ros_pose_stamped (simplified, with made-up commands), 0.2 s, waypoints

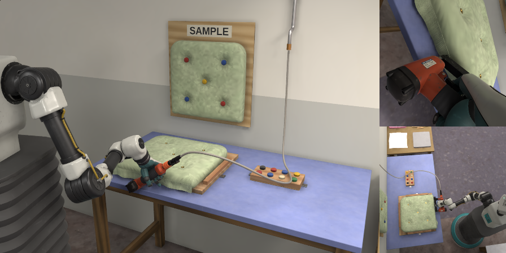R 353 -410 24, -19 -39 -90, 97 4 -23, 19, tips 24 40 91, 13 101 125, 5 46 83, -10 44 78, -25 44 60. Base. Camera -934 -853 749, 92 21 -32, 22 -98 -1
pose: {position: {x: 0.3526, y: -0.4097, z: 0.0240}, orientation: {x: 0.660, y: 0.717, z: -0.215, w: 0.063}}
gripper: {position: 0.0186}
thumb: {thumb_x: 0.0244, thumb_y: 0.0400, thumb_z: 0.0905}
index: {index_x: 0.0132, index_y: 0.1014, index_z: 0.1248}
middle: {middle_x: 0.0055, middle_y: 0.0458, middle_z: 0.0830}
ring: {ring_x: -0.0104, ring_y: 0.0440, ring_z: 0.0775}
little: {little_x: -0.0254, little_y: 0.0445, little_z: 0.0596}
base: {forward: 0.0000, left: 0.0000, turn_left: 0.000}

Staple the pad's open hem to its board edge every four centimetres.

pose: {position: {x: 0.3644, y: -0.4113, z: 0.0318}, orientation: {x: 0.680, y: 0.698, z: -0.215, w: 0.064}}
gripper: {position: 0.0000}
thumb: {thumb_x: 0.0199, thumb_y: 0.0450, thumb_z: 0.0774}
index: {index_x: 0.0214, index_y: 0.0282, index_z: 0.1157}
middle: {middle_x: 0.0064, middle_y: 0.0430, middle_z: 0.0708}
ring: {ring_x: -0.0100, ring_y: 0.0399, ring_z: 0.0658}
little: {little_x: -0.0204, little_y: 0.0374, little_z: 0.0611}
base: {forward: -0.0002, left: 0.0001, turn_left: -0.001}
